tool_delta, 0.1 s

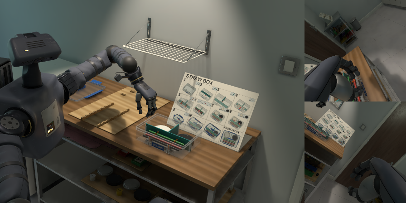R 77 778 795, 32 87 38, 56 -50 66, 20, tips 15 29 125, 24 65 125, 6 64 125, -10 40 66, -22 39 59. L 7 686 1332, 0 100 0, -84 0 54, 25, tips 15 -27 124, 24 -67 126, 6 -67 125, -10 -40 66, -21 -39 60. Base. Camera 1705, 3 43 90, 100 -6 0

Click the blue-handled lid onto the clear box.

R499501501500500500499t500500500i500500500m500500500r500500500l500500501 L500500500500500500501t500500500i500500500m500500499r500500500l500500500 B500500562
